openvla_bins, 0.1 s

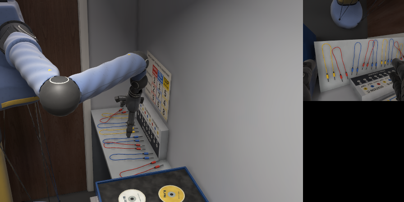R -121 85 1512, -25 66 71, -15 -75 64, 152, tips 0 -92 177, 15 90 178, -15 90 178. Base. Camera 1144, 6 -89 -45

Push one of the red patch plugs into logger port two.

125 130 144 128 126 130 255 128 128 128 128 128 128 128 128 128 128 128 128
